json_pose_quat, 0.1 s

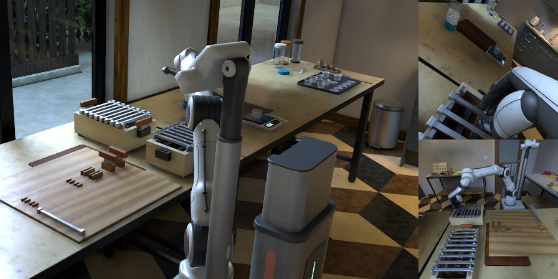R 498 -592 143, 0 0 -100, -2 -100 0, 5, tips 22 51 176, 34 77 178, 9 78 177, -14 62 79, -31 60 72. Base. Camera -575 1061 867, 49 -79 -38, -83 -55 8
{"arm": {"position": [0.498, -0.592, 0.143], "rotation": [0.001, 1.000, -0.011, -0.002], "gripper": 0.005, "thumb": [0.022, 0.051, 0.176], "index": [0.034, 0.077, 0.178], "middle": [0.009, 0.078, 0.177], "ring": [-0.014, 0.062, 0.079], "little": [-0.031, 0.060, 0.072]}, "base": [0.000, 0.000, 0.000]}

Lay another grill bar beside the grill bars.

{"arm": {"position": [0.499, -0.591, 0.143], "gripper": 0.000, "thumb": [0.023, 0.067, 0.171], "index": [0.032, 0.069, 0.175], "middle": [0.009, 0.070, 0.173]}}
